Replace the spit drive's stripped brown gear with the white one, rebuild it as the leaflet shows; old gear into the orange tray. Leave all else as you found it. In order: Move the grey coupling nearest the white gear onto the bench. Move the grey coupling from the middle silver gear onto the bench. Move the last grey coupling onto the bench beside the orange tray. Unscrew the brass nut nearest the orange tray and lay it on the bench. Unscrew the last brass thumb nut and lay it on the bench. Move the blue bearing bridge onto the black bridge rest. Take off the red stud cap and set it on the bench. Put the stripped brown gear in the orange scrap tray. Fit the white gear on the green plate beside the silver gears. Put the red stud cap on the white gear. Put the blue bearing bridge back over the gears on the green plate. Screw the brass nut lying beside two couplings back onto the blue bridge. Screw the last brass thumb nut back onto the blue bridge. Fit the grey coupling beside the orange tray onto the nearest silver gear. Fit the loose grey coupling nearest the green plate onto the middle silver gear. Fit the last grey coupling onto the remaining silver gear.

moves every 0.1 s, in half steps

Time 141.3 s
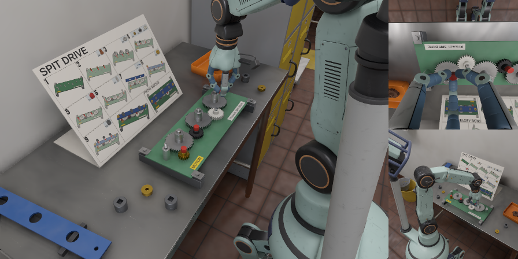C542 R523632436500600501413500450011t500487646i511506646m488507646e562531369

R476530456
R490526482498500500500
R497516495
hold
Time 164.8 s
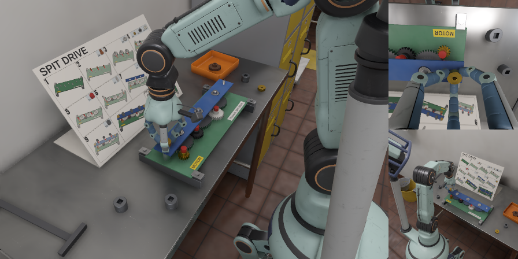C542 R484635385500600500410500456023t500483646i518510647m484511646e559532368

R501500498500618500500
R500500498500618500500i477489487m519489489
R500500498502616500500
R500500498502616500500
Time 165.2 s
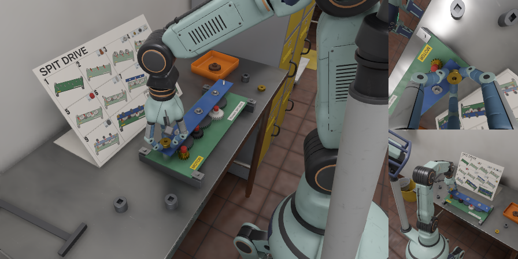C542 R484635384500600500409500542023t500483646i518510647m483510646e559532368

R500500498500618500500
R498500499500618500500
R498500499502618500500
R498500500502616500500
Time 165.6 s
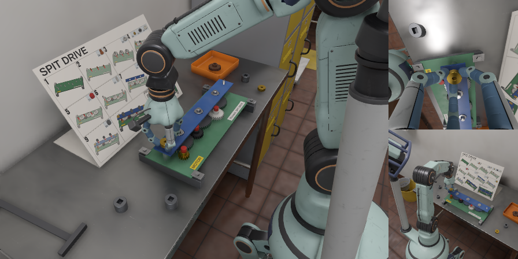C542 R484635384500600500475500597023t500483646i518510646m483510646e559532368

R498500500502618500500
R498500500502618500500
R496500501502618501500
R499500502500616502500
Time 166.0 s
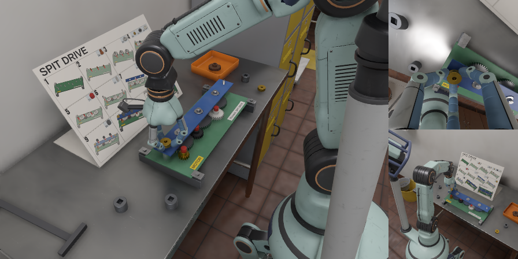C542 R483635384500600500559500580022t500483646i518511646m483510646e558532368

R499500502500612500500t501511495i482492491m515492493
R499500502500570500500t500504499i494497498m505497498
Rt500499500i501500500m499501500
Rt500497500i503501500m498502500
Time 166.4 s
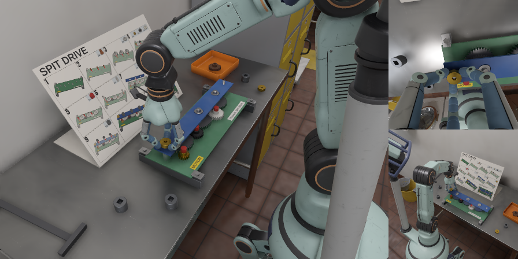C542 R483635384500600500592501538025t500482647i518511647m482511647e558532368

Rt500495500i504502500m497502500
Rt500492500i506503500m495503500
Rt500494500i503502500m495503500
Rm498501500
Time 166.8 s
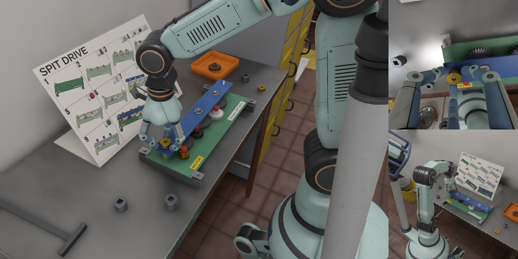C542 R483635384500600500592500539037t500474647i523514647m477513647e558532368

R500500500500492500500
R500500500500452500500
R502500500500408500500
R502500500500386500500
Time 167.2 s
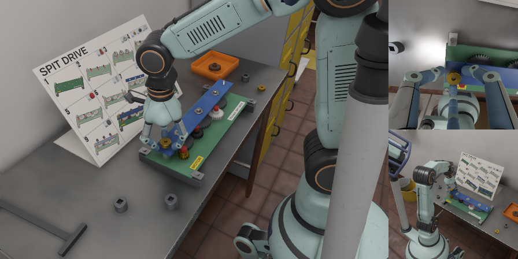C542 R483635384500600500573500568038t500473647i523514647m477514647e558532368

R502500500500382498500
R502500500500382498500
R502500500498380500500
R502500501498382500500
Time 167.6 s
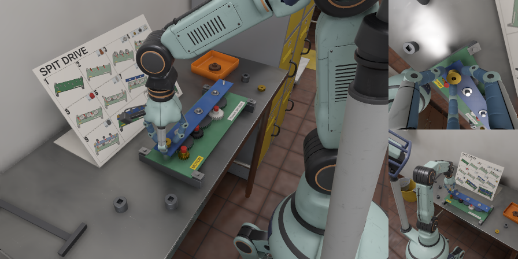C542 R484635384500600500492500600038t500473647i523514647m477513647e559532368

R500500502498382500500
R500500502498384500500
R500500502500384500500
R500500500500384500500
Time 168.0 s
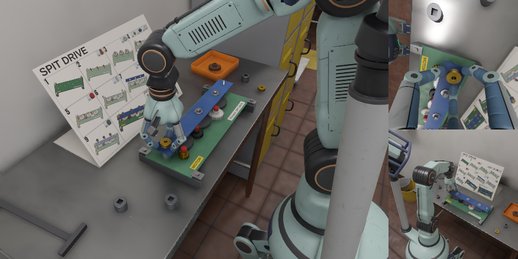C542 R484635384499600500418500557038t500473647i523514647m477513647e559532368

R500500500500382498500
R498500500500380498500
R498500500498380500500
R498500500498382500500
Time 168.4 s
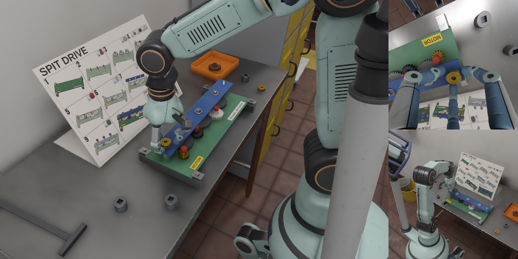C542 R484635384500600500404500471038t500473647i523514647m477513647e559532368

R500500500500384500500
R500500500500382500500
R500500500500382500500
R498500500500380500500
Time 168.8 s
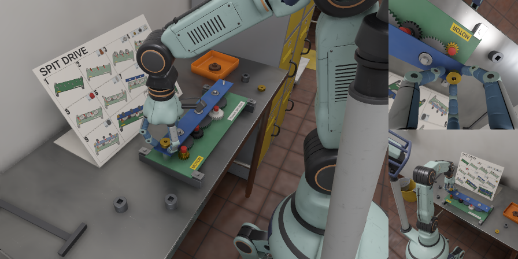C542 R484635384500600500461500408038t500473647i523514647m477513647e558532368

R500500500498380500500
R500500500498382500500
R500500500500382500500t500505500i496497500m505497500
R500500498500384500500
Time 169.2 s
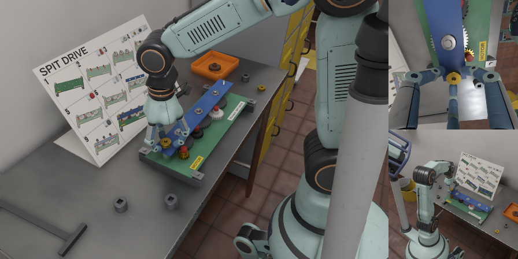C542 R484635384500600500547500412036t500474647i523513647m477513647e558532368

R500500498500390500500t500505500i495497500m505497500
R500500500500430500500t500505500i495497500m505497500
Rt500505500i495497500m505497500
Rt500501499i499499499m502499499
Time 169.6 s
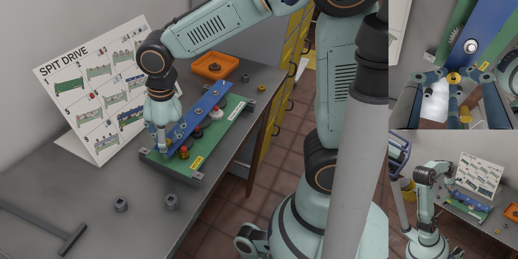C542 R483635384500600500585500448026t500479647i518511647m482510648e558532368

R502500500500500500500t500506497i492495496m509495495
Rt500513494i484491491m517491491
R500500500500508500500t500517492i480488488m522489487
R500500502500550500500
R500500502500594500500t500511495i486493493m515493493
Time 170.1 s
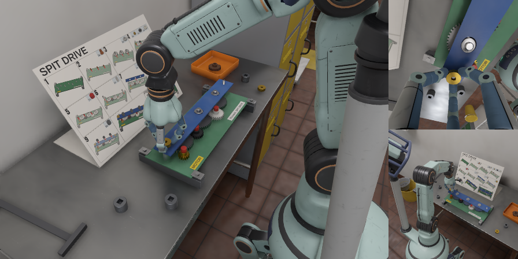C542 R483635384500600500576500435023t500481646i517509646m483509646e558532368

R500500500500614500500t500512495i485492492m515492492
R500500500502616500500t500513494i483491491m517490491
R500500500502620500500t500515493i481490489m519489489
R500500500500618500500i480489488m520489488
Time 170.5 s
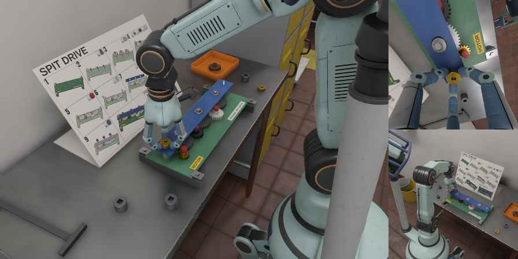C542 R483636384500600500500500400023t500481646i517509646m483509646e558532369

R500498500500618500500t500516492
R500498500502618500500
R500500500502618500500
R500500500500620500500
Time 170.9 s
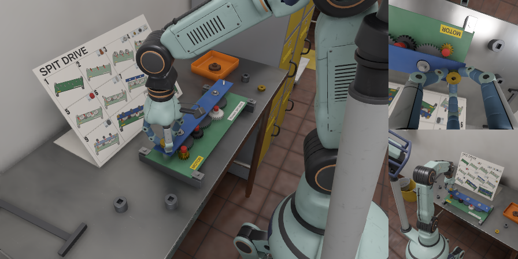C542 R484636384500600500422500437023t500481646i518509646m484509646e558532369

R500498500500618500500
R500498500502618500500
R500500500502618500500i479490489m519489489
R500500500500616502500
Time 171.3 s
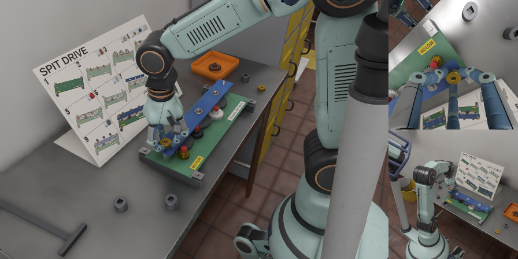C542 R484636384501600500402500521023t500481646i517509646m484509646e558532369

R498498500500620502500
R498498500502618500500
R498500500502618500500
R499500502500616500500
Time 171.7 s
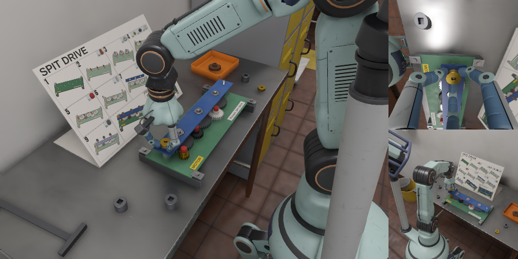C542 R484636384500600500455500589023t500481646i517509646m483508646e558532369

R500498502500618500500
R500498502502618500500
R499500502502618500500
R500500502502618500500
